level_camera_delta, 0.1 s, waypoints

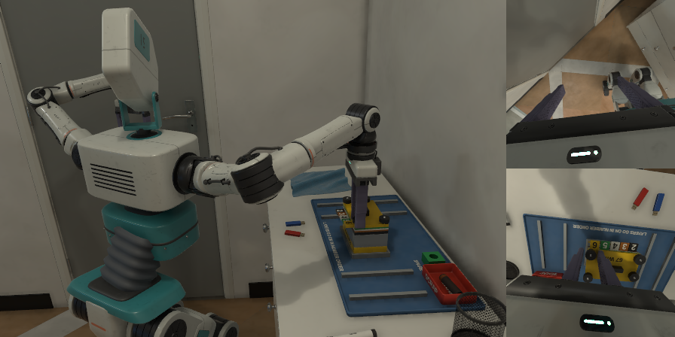R 233 496 884, 0 100 0, 3 0 100, 34. L -487 453 1522, 0 100 0, 86 0 -52, 128. Base. Camera 610, -2 37 93, 100 6 0

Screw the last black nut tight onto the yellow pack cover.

R500500500500476500484 L499500500 B500500500
